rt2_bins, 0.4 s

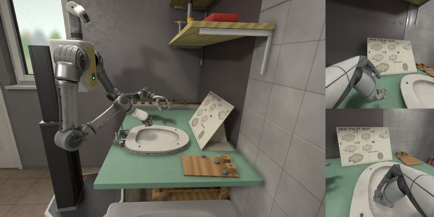R 457 -101 858, 38 42 -82, 75 -66 1, 8, tips 16 33 135, 17 66 136, 7 49 69, -11 46 61. L 601 59 900, 13 -69 -71, -96 10 -27, 21, tips 14 -26 134, 16 -77 135, 7 -47 80, -11 -43 71. Base. Camera 329 -1107 1281, 20 93 -30, 98 -21 2

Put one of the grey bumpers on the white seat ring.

0 116 166 114 126 128 131 255 128 128 128 128 128 128 128 128 128 128 128 128 128 128 128 128 128 128 204 128 128 128 128 128 128 128 128 128 128 128 128 128 128 128
